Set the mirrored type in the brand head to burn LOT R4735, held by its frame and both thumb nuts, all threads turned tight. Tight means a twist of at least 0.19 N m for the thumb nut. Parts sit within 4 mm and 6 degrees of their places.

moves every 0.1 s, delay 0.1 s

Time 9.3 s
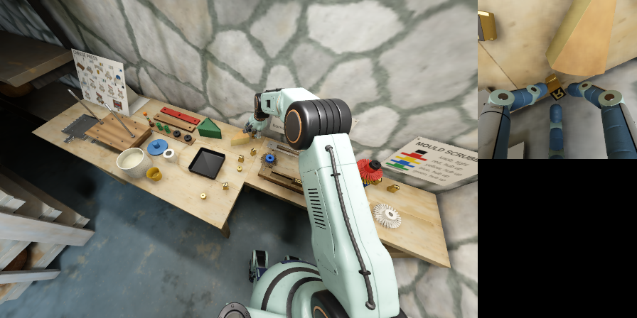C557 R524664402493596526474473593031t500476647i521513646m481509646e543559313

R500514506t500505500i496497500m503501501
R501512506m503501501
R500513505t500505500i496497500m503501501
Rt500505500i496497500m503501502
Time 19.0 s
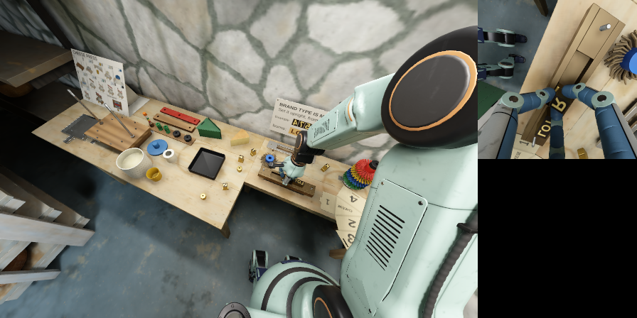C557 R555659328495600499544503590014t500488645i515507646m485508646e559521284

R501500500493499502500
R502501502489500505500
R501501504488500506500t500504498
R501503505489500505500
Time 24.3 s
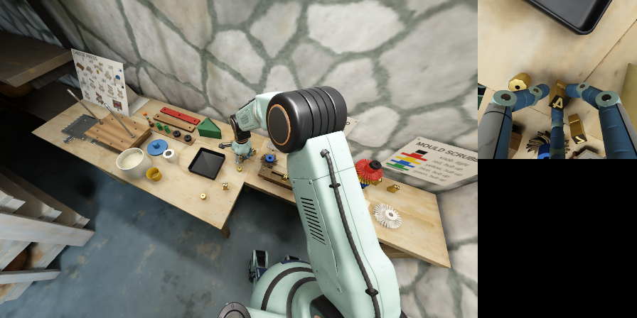C557 R506669361500600500535500594024t500480646i518510647m483510647e532547303

R500500500t500504500
Rt500504500
Rt500504500
hold
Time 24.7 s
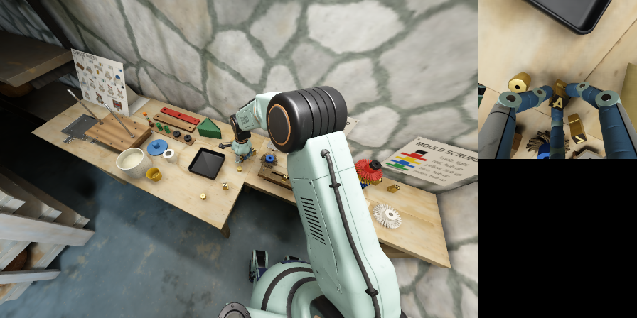C557 R506669361500600500535500594022t500485647i519510647m483510647e532547303

Rt500503498i493497497m508495496
R501498500t500506497i489494495m512493494
R505489499500502500500t500508496i487493494m514492493
R512479497500506500500t500509495i486493493m515493492
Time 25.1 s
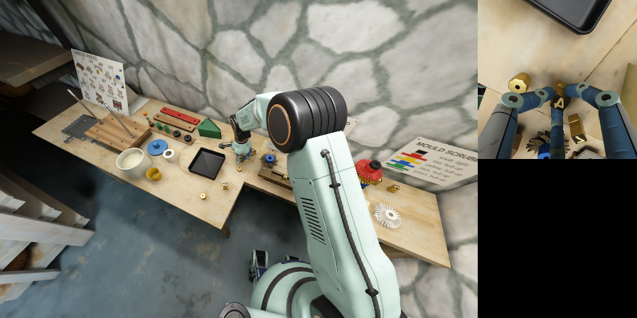C557 R506668361500600500536500593017t500487646i518509646m485508646e532545302

R525473493501517500500t500509495i485493493m515493492
R536470489502529500500t500510495i484493492m516492491
R541472484502539500500t500510495i482492491m518491490
R541476479502544500500t500511494i480491489m520491488
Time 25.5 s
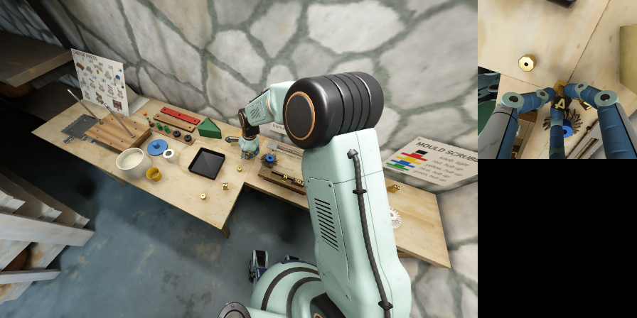C557 R518657358500600502564498577015t500489645i517508646m485507646e541533295

R537480476502544500500
R535482473502545500500
R533485469502544500500i480492489
R533488466502545501500
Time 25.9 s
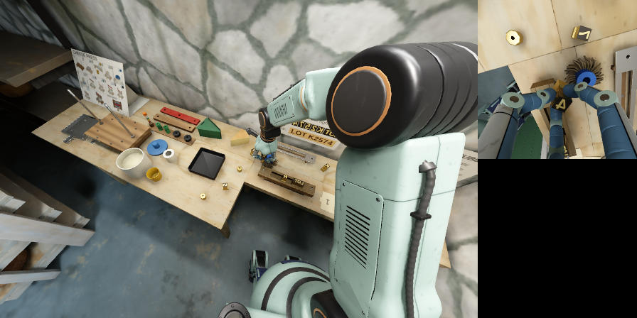C557 R534648347502600505598497521014t500490644i517508646m486506646e549521284

R531499467502541501500
R528512471502535501500m521493488
R519521481501524501500
R507523493500513500500
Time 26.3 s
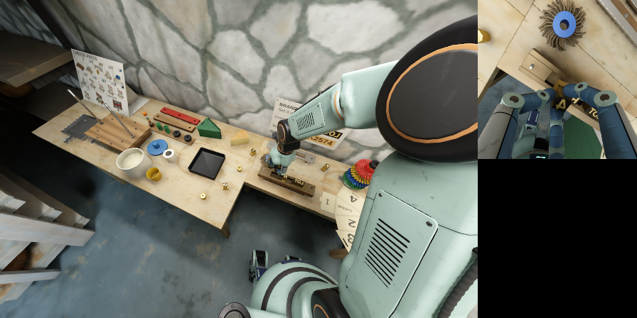C557 R547650334503600508594500465014t500490644i517508646m486507646e554518279

R501515499
R500505500
R500500499
Ri479493489
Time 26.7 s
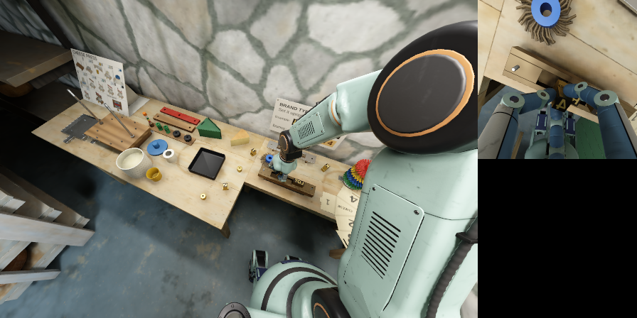C557 R548655333503600507591500458014t500490644i517508646m486507646e554520282

hold
R500503502498500496500
R501506503497501493500
R501506502498501495500t500509495m522494488
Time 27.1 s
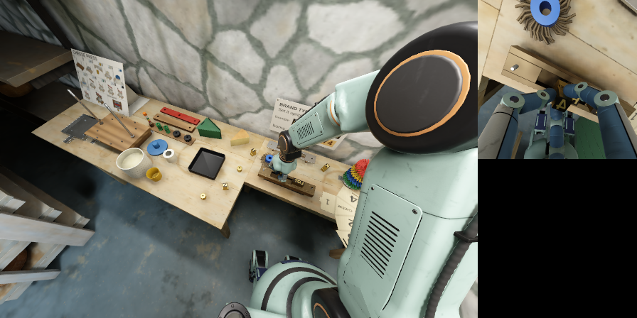C557 R548656333507600505591496458014t500490644i517508646m486507646e552521284

R500504500
R500503498
R500502497
R499502497
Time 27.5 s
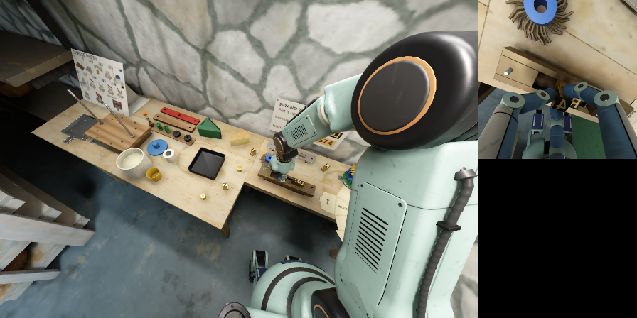C557 R549658333510599504590493457014t500490644i517508646m486507646e551522285

R500502498499500501500i478493488
R501504500497500501500
R503506501495500502500
R503506502495500503500
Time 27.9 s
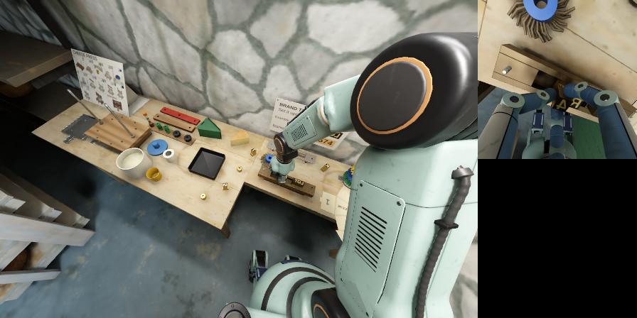C557 R549660332509600501590493458014t500490644i517508646m486507646e552524287

R504505501496500502500
R506503499
R508500497499500500500
R509499496t500508496i477494488
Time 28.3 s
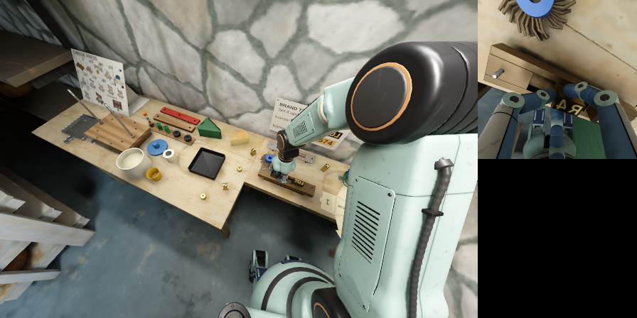C557 R551662332507600497590493458014t500490644i517508646m486507646e554525289

R509500496
R509500497
R508500497i477494488m522494488
R506501497
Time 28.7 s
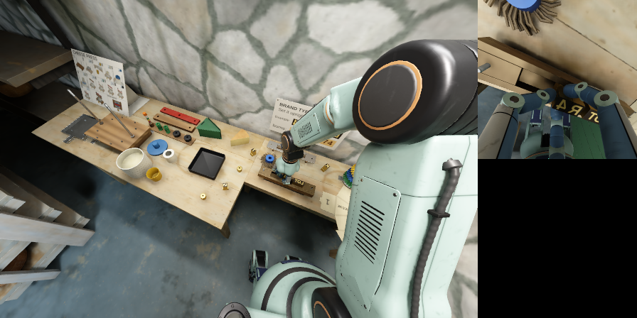C557 R555662331507600496590492458014t500490644i517508646m486507646e556525288

R505501498t500507496
Ri477495488
hold
hold
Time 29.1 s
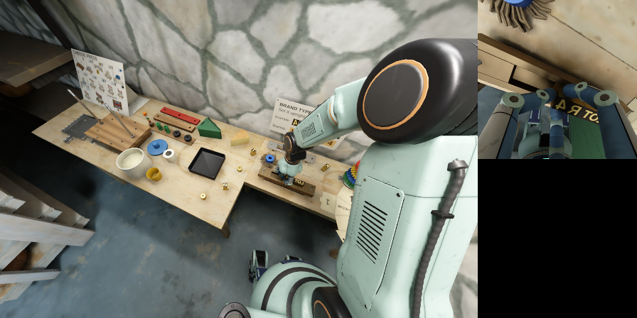C557 R556662330507600496590492458014t500489644i517508645m486507646e556524288

Rt500504498i488497495m511497495
Rt500501500i500500501m501500500
Rt500498500i502501500m498501500
R501502500t500496500i503503500m497502500
Rt500489500i507506500m494505500
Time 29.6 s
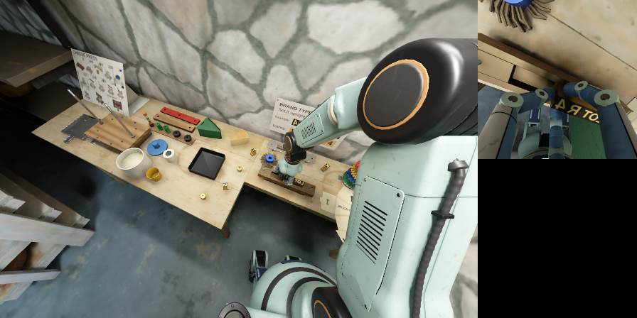C557 R556662330507600496590492458020t500486645i519508646m483507646e556525288

Rt500487501i507507500m493506500
Ri507506501m493507501
Rt500496501i505505501m497503501
R499498500i502502501
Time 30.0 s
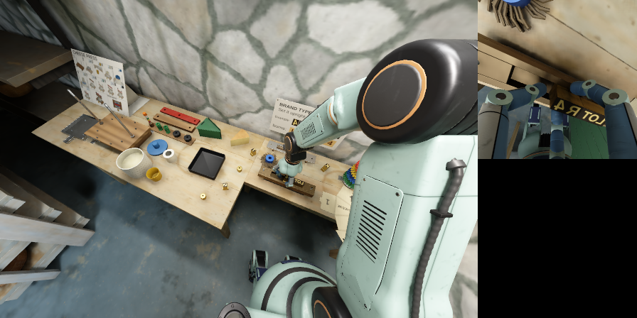C557 R556662330507600496590492458040t500474646i526515646m477513646e556525289

R499494500i500500501
R498489500i496497500m501500500
R498485500
R496483504t500496501i500500499m497501500
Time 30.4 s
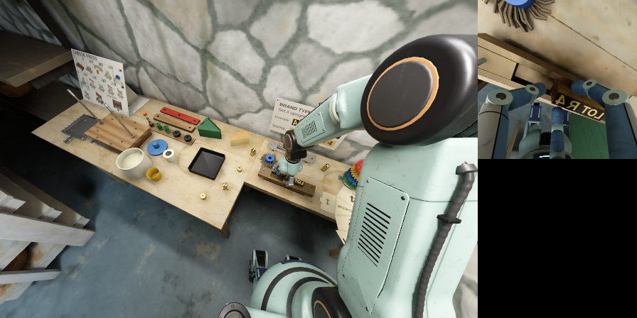C557 R556658330507600496590492458038t500474646i524514647m477514647e556522286

R493483509i502501500
R486486518500503501500t500497500i502501500
R476492530501507501500m499501500
R469499540502512501500
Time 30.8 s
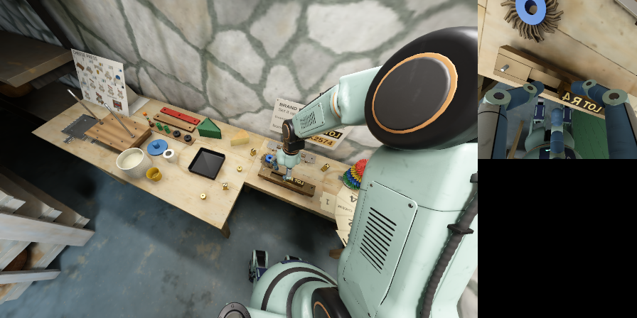C557 R549652338506600497588493453044t500470647i526515647m474515647e553522286

R465504545502516502500
R463507547502519502500
R464508546503520502500
R466509544503518503500
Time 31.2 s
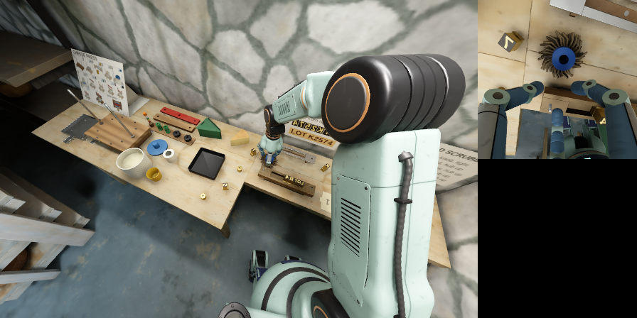C557 R534654358503600498573496431044t500470647i526515647m474515647e546533296

R469511540502515503500
R475513531502511502500
R484516520502506501500
R491513511501503500500
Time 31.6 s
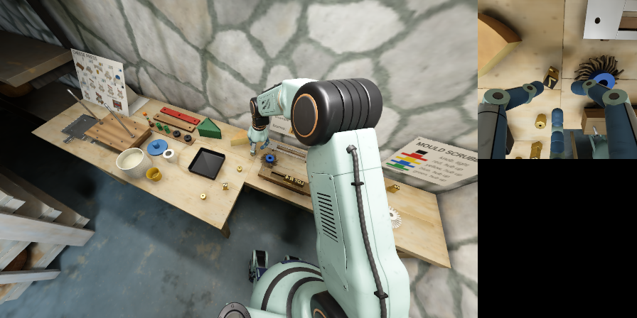C557 R523660371500600500560500420044t500470647i526515647m474515647e541545304

R497506504
hold
R501500500
hold
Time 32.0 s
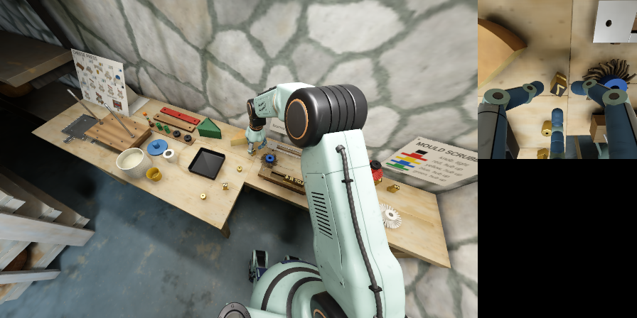C557 R522662373500600500559500419044t500470647i526515647m474515647e540547305

R501504501
R502510501
R502515500500499501500t500505500i496497500m505497500
R501515500
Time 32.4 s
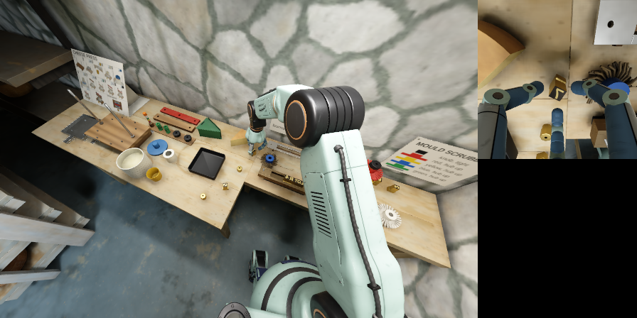C557 R522665373500600500560500420042t500471647i525514647m475515647e541549307

R500512500500500500500t500505500i496498500m505497500
R499507501t500505500i495498500m505497500
R499504500t500505500i496498500m505497500
Rt500505500i496497500m505497500
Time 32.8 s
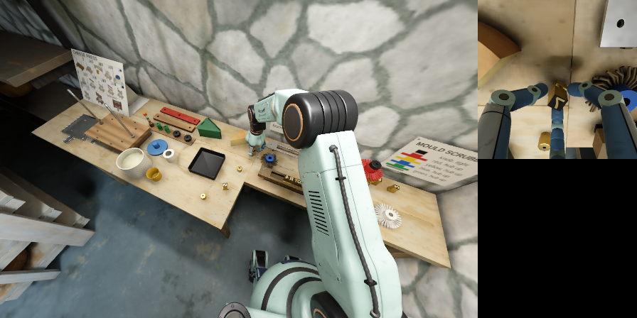C557 R522669373500600500560500420028t500478647i520512647m481511647e540552308

Rt500505500i496497500m505497500
Rt500505500i496497500m501500499
Rt500505500i499500500
Rt500501500i497499499m504498499
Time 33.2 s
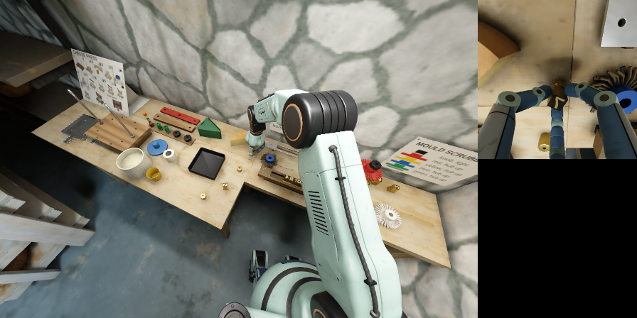C557 R522669373500600500560500420022t500484647i518509647m482510647e540551308

Rt500505497i490495495m512493495
Rt500511494i482490490m520489490
Rt500515492i478489487m522488487
R501493500
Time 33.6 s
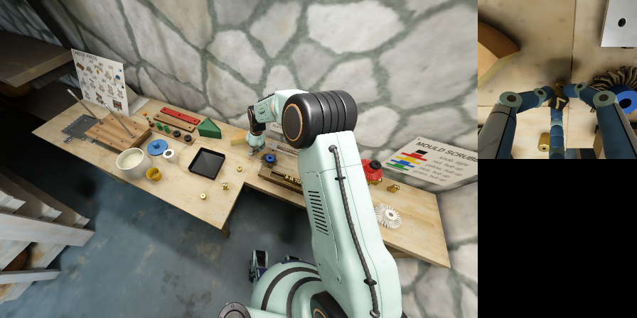C557 R522669373500600500560500420016t500486645i516507646m485507646e540552308

R501481499500499500500t500512494
R507470494501496500500i478492488m522491487
R517464485502491500500m522492487
R528468473502487499500
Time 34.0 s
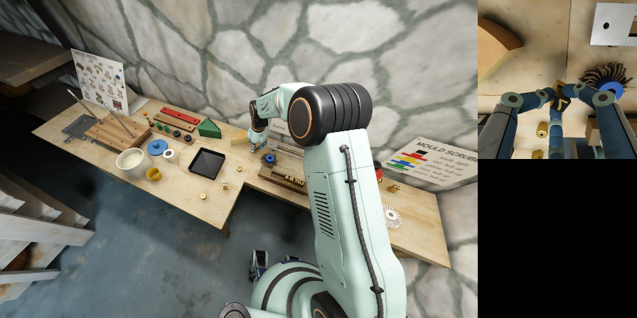C557 R526658370500600502565501424015t500488645i516507646m485506646e543542302

R535479461502483498500
R536488452502481498500
R533491448502480498500i478493488m523493488
R529494447502481498500
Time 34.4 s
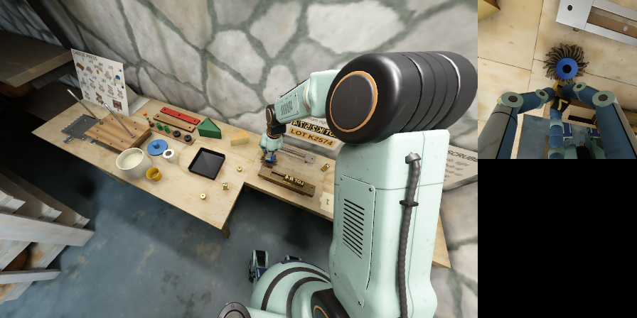C557 R541652351501600506583502445015t500488645i516507646m485506646e551525289

R526499450501485498500
R520506461500489498500
R512513475500494499500t500509495i477493488m524493487
R506513488500497500500
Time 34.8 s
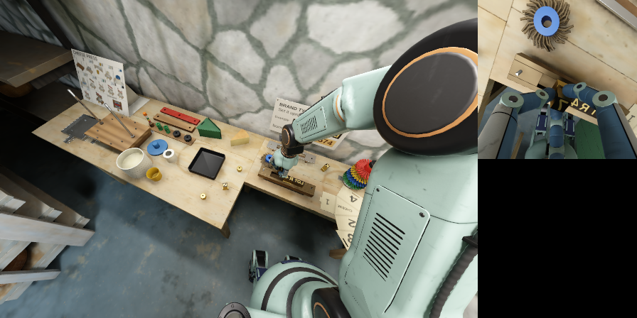C557 R550654334502600509591502460015t500489645i516507646m485507646e555519281

hold
R500501499499500499500
hold
hold
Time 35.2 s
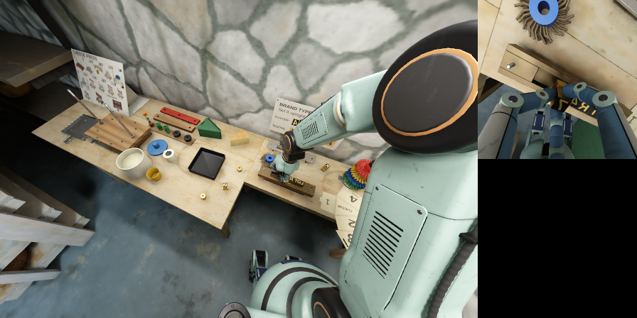C557 R550656333502600508592501461015t500489645i516507646m485507646e555519282

hold
R500502501497502496500t500508496i476494487m524494487
R500505502495504492500
R500506502496503494500
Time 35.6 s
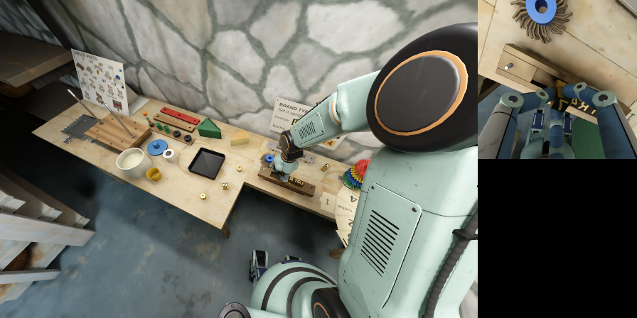C557 R550657333508600504591494458015t500489645i516508646m485507646e553521284

R500505500i477494488
R500503498500500499500t500507496m524495487
R499502497
R499502497
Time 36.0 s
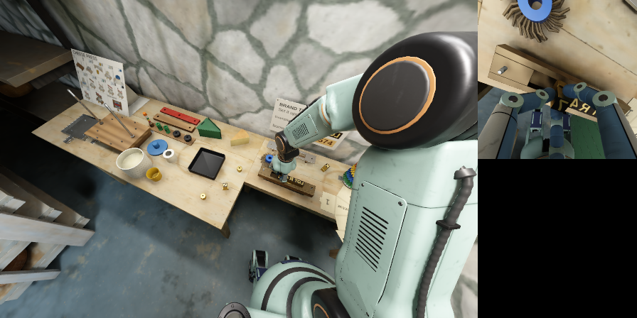C557 R550658332511599503590491458015t500489644i516508646m485508646e552522286

R500502498499500501500i476494487
R501504500497500502500
R503506501495500502500m524494486
R504506501495500502500t500506497i476495487
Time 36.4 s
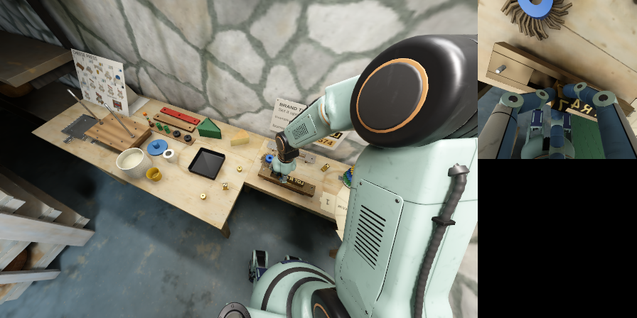C557 R551660332509600499590491458015t500489644i516508646m485508646e553524288

R504505501496500502500
R502504501m525495486
R502502500
Rt500505497
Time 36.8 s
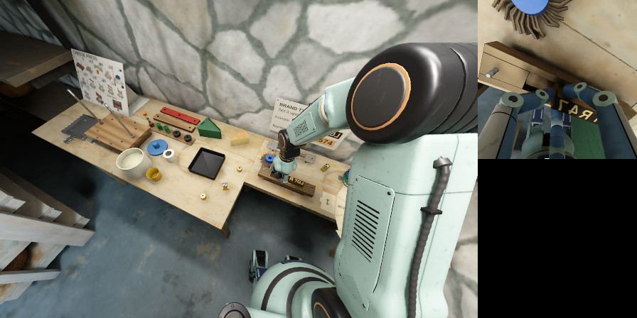C557 R552662332507600495590492458015t500489644i516508646m485508646e554526290

Ri476495487
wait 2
R501501500t500503499i488497495m513496494
Rt500501500i499500500m501500500
Rt500498500i502501500m498501500
Rt500496500i503503500m497503500
R500501500t500490500i507505500m494505500
Rt500489501i507506500m493506500
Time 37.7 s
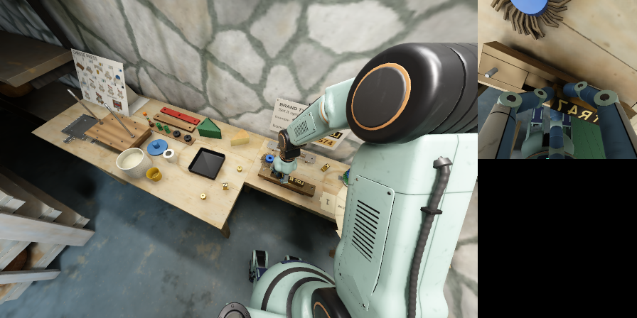C557 R552662332507600495590491458021t500485645i519509646m482508646e554526290

Ri507506500m494506500
Rt500496501i505505501m497503500
R500498500i501502501m500501500
R500495501i497499501m501499500
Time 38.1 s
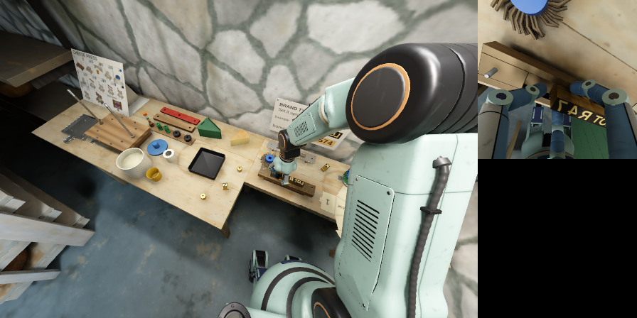C557 R552662332507600495590491458040t500475646i526515646m476514647e554526290

R499490501i496498500
R499486501m501499500
R502482499t500499500i499499499
R507478496499499500500
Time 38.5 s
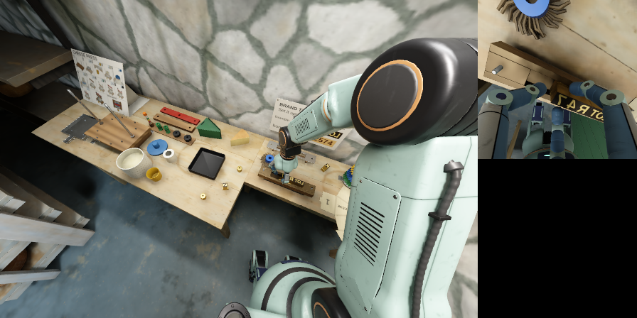C557 R552657333507600495590491458037t500474646i523514647m477513646e554522286

R519477490500494501500
R534478481501486501500
R545479475501479501500
R552481471501474501500
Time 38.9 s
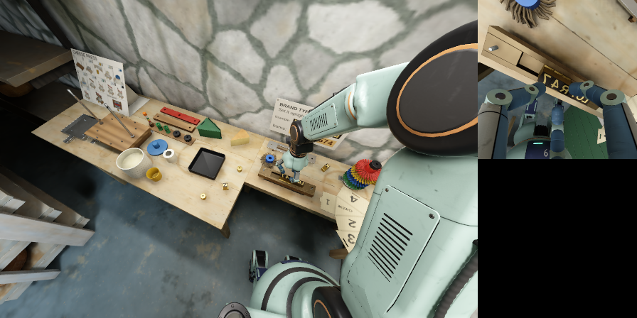C557 R562648327507600497596493472037t500473646i523513646m478513646e560515275

R555484471501469501500
R556484473502465500500
R558484477503463499500
R560484480502461499500
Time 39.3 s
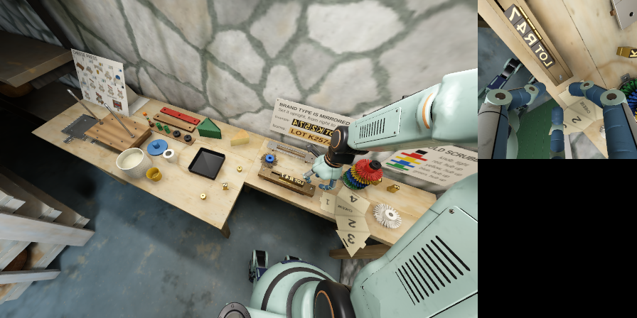C557 R586640316505600503598494518037t500473646i523513646m478513646e567508261

R560485485502459498500
R562486491503457497500
R563486495504455496500
R564486499504455495500
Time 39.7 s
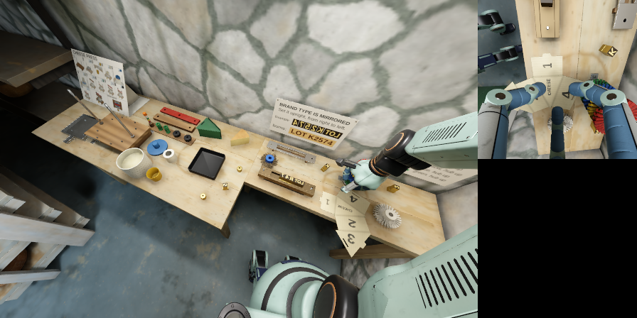C557 R612634310503599511569490571037t500473646i523513646m478513646e574508258

R564486502504455493500
R562487505504456492500
R563488507504456492500
R563490508505457491500
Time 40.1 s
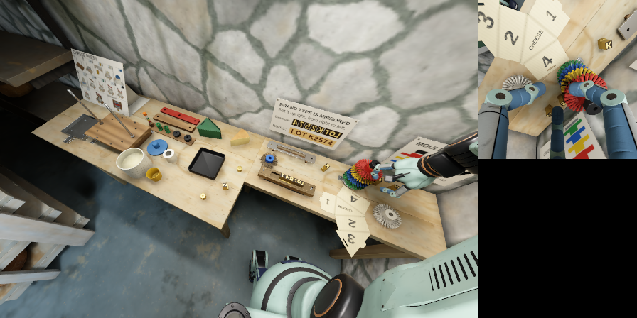C557 R640628312502598519509481598037t500473646i523513646m478513646e586513260

R559500511505460491500
R554516516505461490500
R540535520504464490500
R521550522504468490500
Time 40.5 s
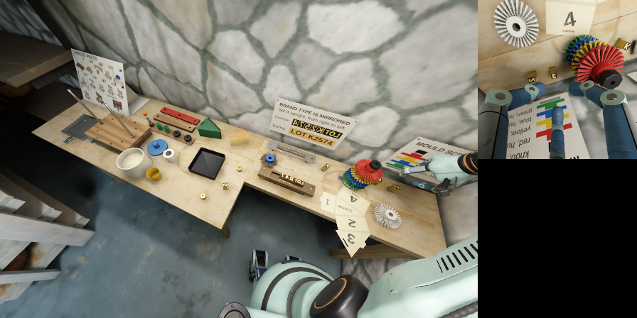C557 R664631318500596526451477584037t500473646i523513646m478513646e604524266

R507556522504472491500
R501556520504476492500
R499547517503483494500
R499536512502489496500
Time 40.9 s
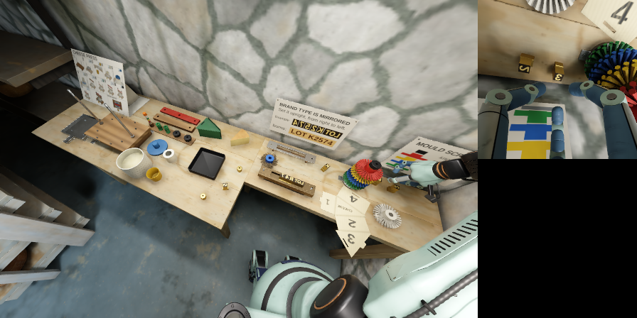C557 R668654327500595531420481557037t500473646i523513646m478513646e613538274

R498523508501494498500
R498510504501498499500
R499502501
hold
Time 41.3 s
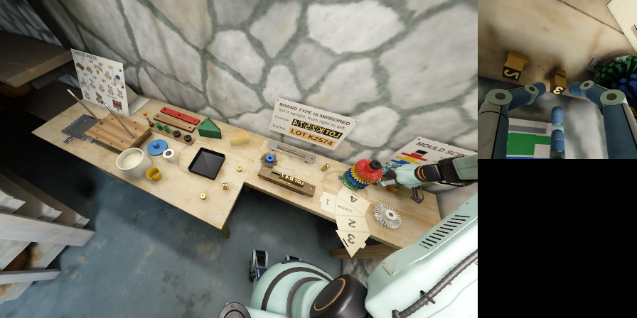C557 R668662330500595533415482550037t500473646i523513646m478513646e615541276

hold
R501508502500497500500
R501515503500494500500
R500516504
